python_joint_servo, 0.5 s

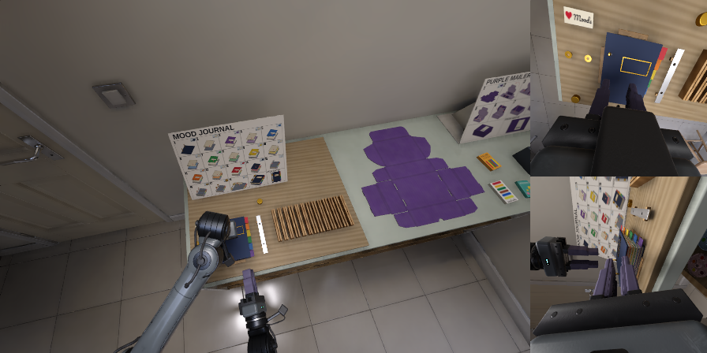R joints -13 2 -74 66 66 18 -86, 281 57 872, 97 23 -9, -1 -31 -95, 13. L joints -2 10 -29 109 20 -99 23, 396 138 926, 10 3 -99, 21 -98 -1, 30. Torso joints 575. Base. Head 0 62. Camera 224 0 1689, 47 0 -88, 0 -100 0
right.servo_j([-0.219, 0.039, -1.296, 1.155, 1.157, 0.319, -1.507])
right.gripper.move(0.013)
left.servo_j([-0.031, 0.175, -0.511, 1.911, 0.349, -1.734, 0.398])
left.gripper.move(0.030)
torso.move(0.575)
base.move(0.000, 0.000, 0.000)
head.move(-0.002, 1.084)

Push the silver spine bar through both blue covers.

right.servo_j([-0.249, 0.085, -1.372, 1.223, 1.205, 0.251, -1.753])
left.servo_j([0.136, -0.021, -0.610, 1.588, 0.345, -1.713, 0.480])
